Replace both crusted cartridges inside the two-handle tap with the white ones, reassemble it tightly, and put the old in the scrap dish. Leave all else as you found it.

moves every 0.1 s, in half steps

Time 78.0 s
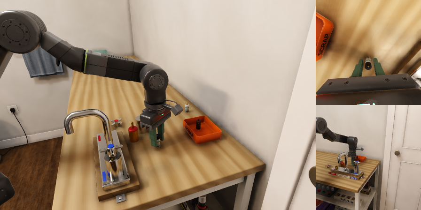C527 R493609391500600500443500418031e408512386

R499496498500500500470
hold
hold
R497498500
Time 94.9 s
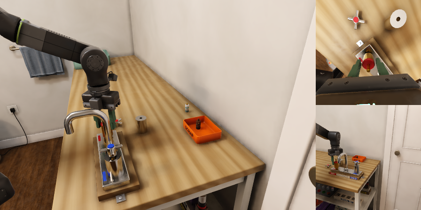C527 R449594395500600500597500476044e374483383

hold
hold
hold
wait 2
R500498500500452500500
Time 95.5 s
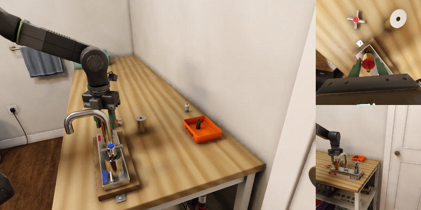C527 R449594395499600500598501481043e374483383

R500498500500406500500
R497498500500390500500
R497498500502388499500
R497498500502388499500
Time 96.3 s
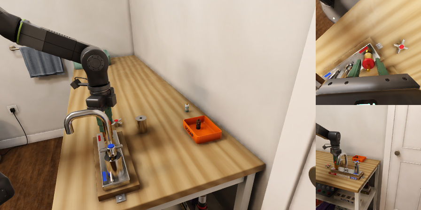C527 R449594395499600500508500600043e374483383

R497498500500388500500
R497498500502388499500
R497498500502388499500
R497498500500388500500
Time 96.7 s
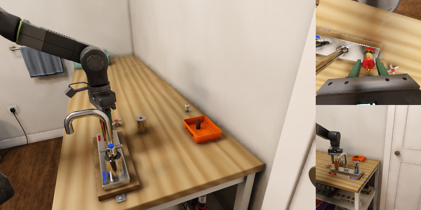C527 R449594395499600500431499572043e374483383

R497498500499388498500
R497498500500388497500
R497498500500388500500
R499498498500388500500
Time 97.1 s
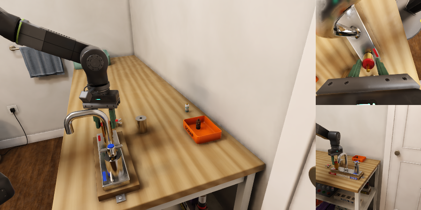C527 R449594395499600500400499496043e374483383

R498498501500388500500
R497498500500388500500
R497498500502386499500
R497498500502386499500
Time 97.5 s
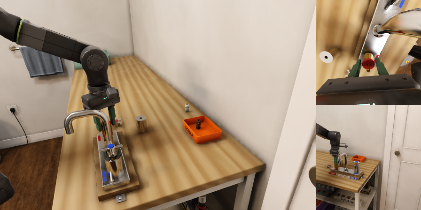C527 R449594395499600500437500422043e374483383

R497498500500394500500
R497498500500420500500
R498498501500450500460
R497498500502476499460
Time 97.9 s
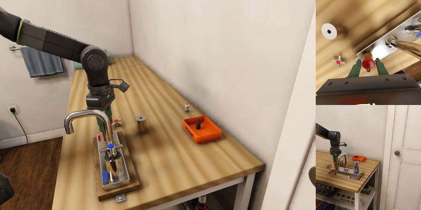C527 R449594396499600500485500401043e374483383

R497500500502492499460
hold
R499498498499500498461
hold
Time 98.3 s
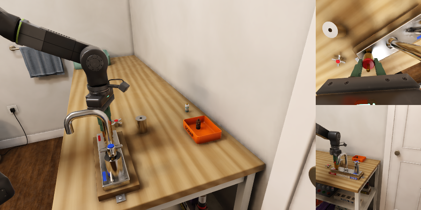C527 R449594395500600500487500401034e373483383

hold
hold
R497498500498550501500
R497498500498598501500
R497498500500614500500
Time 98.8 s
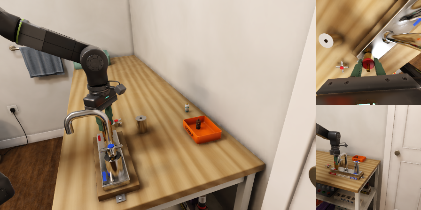C527 R449594395500600500452500412034e373483383

R499498498498616501500
R499498498498616501500
R499498498498616501500
R497498500498616501500
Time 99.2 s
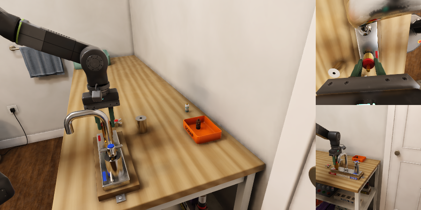C527 R449594395500600500402500480034e373483383

R497498500498616501500
R497498500500616500500
R497498500501616502500
R497498500501616502500
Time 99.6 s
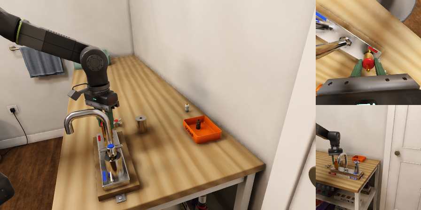C527 R449594395500600500422500562034e373483383

R497498500501616502500
R497498500501616502500
R497498500501616502500
R497498500501616502500
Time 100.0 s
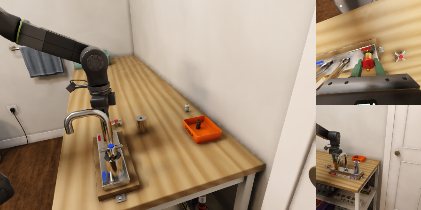C527 R449594395500600500497500600034e374483383

R497498500500616500500
R497498500500616500500
R497498500500616500500
R497498500500616500500
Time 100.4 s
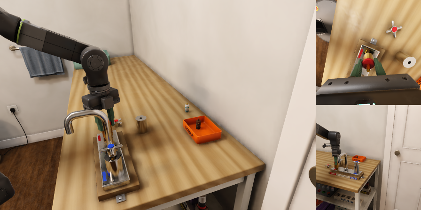C527 R449594395500600500575500566034e374483383

R497498500500616500500
R497498500500616500500
R497498500500608500510
R497498500500568500509
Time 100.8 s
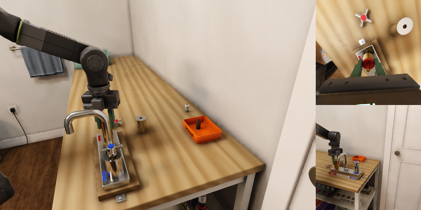C527 R449594395500600500599500487034e374483383

R497498500500524500500
hold
hold
hold
R498498501500452500500
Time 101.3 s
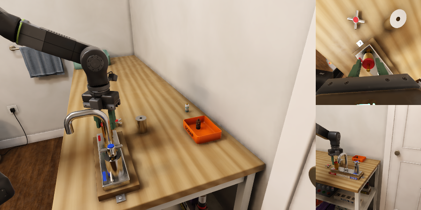C527 R449594395500600500597500477043e374483383

R498498501500406500500
R497500500500390500500
R497500500500388500500
R499498498502388499500
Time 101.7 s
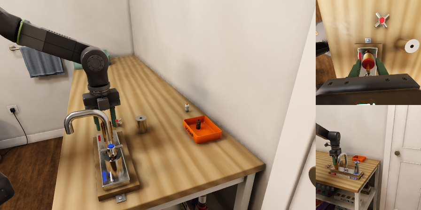C527 R449594395499600500586501551043e374483383

R499498498502388499500
R497498500500388500500
R497498500500386500500
R497498500500386500500
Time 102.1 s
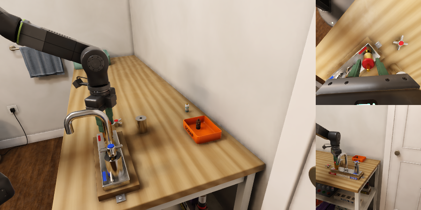C527 R449594395499600500519500598043e374483383

R497498500500388500500
R497498500500388500500
R497498500502388499500
R497498500502388499500
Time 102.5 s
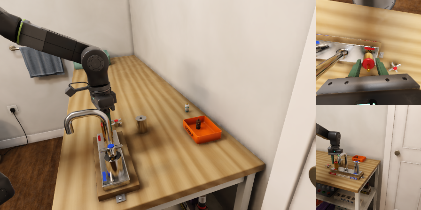C527 R449594395499600500439499579043e374483383

R497498500499388498500
R498498501499388498500
R498498501500388500500
R497498500500388500500
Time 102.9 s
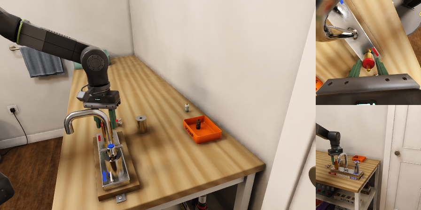C527 R449594396499600500400499506043e374483383

R497500500502388499500
R497498500502386499500
R499498498500386500500
R497498500500388500500
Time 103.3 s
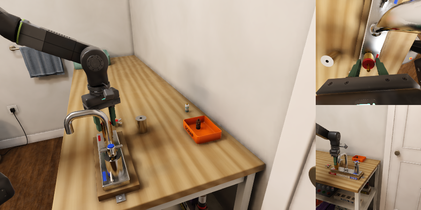C527 R449594395499600500430500429043e374483383

R497498500500394500500
R497498500500420500500
R497498500502450499460
R497500500502476499460
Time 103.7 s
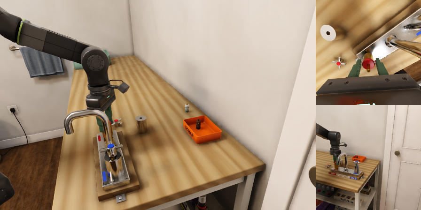C527 R449594395499600500483500401043e374483383

R497498500500492500460
hold
hold
R497498500499502498490
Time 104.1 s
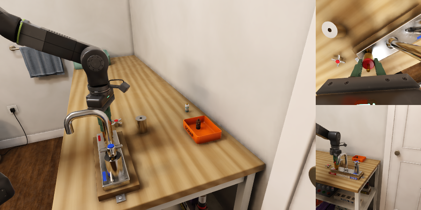C527 R449594395499600500487500401034e374483383

R497498500499502498490
R497498500500500500490
hold
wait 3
R497498500500548500500
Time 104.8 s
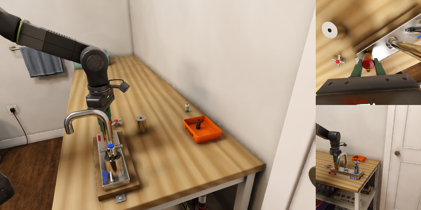C527 R449594395500600500482500402034e374483383

R497500500500598500500
R497500500500614500500
R497500500500616500500
R497500500500616500500
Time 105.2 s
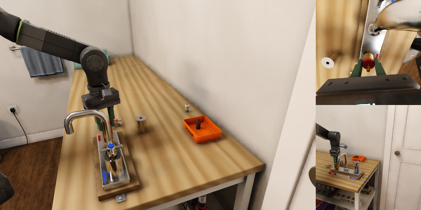C527 R449594395500600500414500450034e374483383

R497500500500616500500
R497500500500616500500
R497500500500616500500
R497500500500616500500
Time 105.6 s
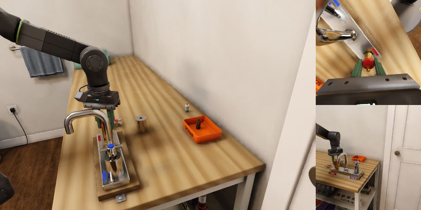C527 R449594395500600500406500534034e373483383

R497500500501616502500
R497500500501616502500
R497500500501616502500
R497500500501616502500
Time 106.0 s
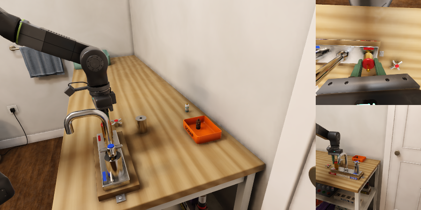C527 R449594395500600500466500594034e374483383

R497500500501616502500
R498500501501616502500
R498500501501616502500
R497500500500616500500
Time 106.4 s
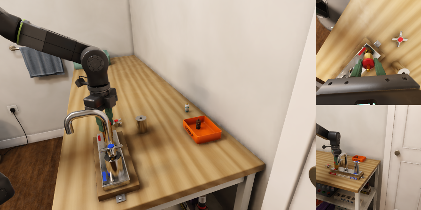C527 R449594395499600500550500587034e374483383

R497500500500616500500
R497500500500616500500
R497500500500616500500
R497500500500616500500
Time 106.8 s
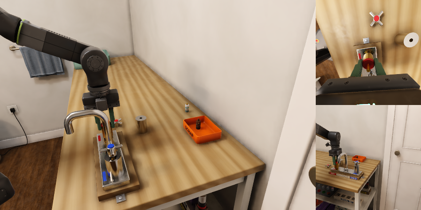C527 R449595395500600500598500517034e374483383

R497500500500608500510
R497500500500568500509
hold
hold
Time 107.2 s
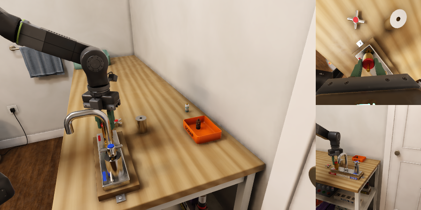C527 R449595395500600500597500477043e374483383

R497498500500500500500
hold
hold
hold
R500498500500452500500
